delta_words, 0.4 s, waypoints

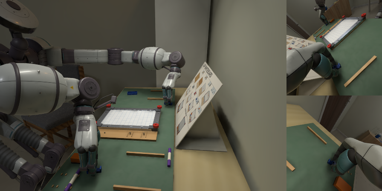R -181 426 513, 0 100 0, 8 0 -100, 9, tips 21 37 153, 23 79 155, 8 55 93. L 131 427 1058, 0 100 0, 39 0 92, 10, tips 22 -37 153, 23 -79 155, 9 -54 93. Base. Camera 1242, -1 34 94, 100 4 0

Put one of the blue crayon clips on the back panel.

R right 0 close 7t500506500i500496500m500500500 L right 0t500500500i500500500m500500500
